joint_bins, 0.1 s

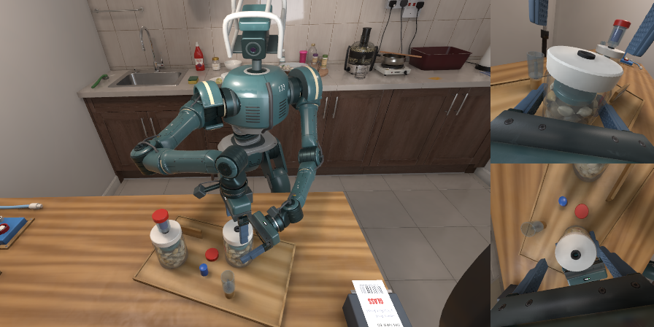R joints 78 50 -66 95 -99 104 132, 495 -278 165, 4 -1 -100, -100 1 -4, 98. L joints 41 -15 -48 52 -89 39 -73, 490 -280 63, 11 -97 -20, -99 -11 0, 89. Torso joints 356. Base. Camera 933 -417 705, -75 30 -59, 39 92 -3

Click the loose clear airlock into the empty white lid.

131 127 126 122 122 126 101 227 128 128 128 128 128 128 128 195 128 128 128 128
